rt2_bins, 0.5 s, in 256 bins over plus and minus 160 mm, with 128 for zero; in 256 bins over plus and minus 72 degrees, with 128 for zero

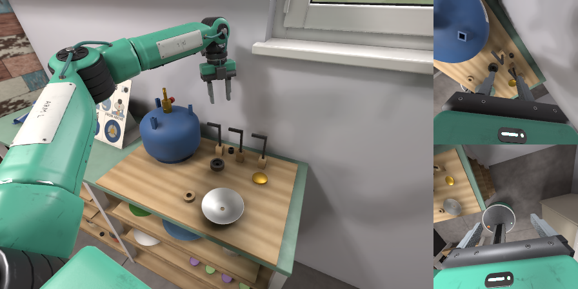R 488 -208 435, 0 0 -100, 0 -100 0, 110. L 716 349 262, -1 -11 -99, 71 -70 7, 49. Base. Head 29 38. Camera 131 42 573, 69 38 -62, 48 -88 0

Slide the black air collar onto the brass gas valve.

0 128 128 128 128 128 128 0 135 115 98 127 128 91 163 128 128 128 128 128
